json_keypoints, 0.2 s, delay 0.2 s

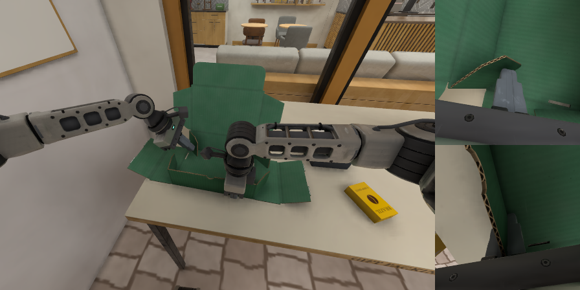R 380 -19 15, 1 0 -100, 99 -11 1, 3. L 521 136 54, 19 -51 -84, -96 10 -27, 0. Base. Head 5 43. Camera 122 7 444, 73 6 -68, 9 -100 0
{"right": {"points": [379.3, -19.1, 135.0, 369.2, -17.7, 14.9, 391.7, -20.3, 15.1]}, "left": {"points": [498.6, 197.4, 155.4, 511.3, 137.4, 51.7, 530.4, 135.4, 57.2]}, "base": [0.0, 0.0, 0.000], "head": [0.087, 0.749]}

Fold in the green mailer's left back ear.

{"right": {"points": [379.7, -19.0, 129.9, 369.9, -18.1, 9.9, 389.8, -20.3, 9.9]}, "left": {"points": [503.6, 188.0, 155.2, 516.1, 127.9, 51.7, 535.4, 125.8, 57.2]}, "head": [0.086, 0.748]}
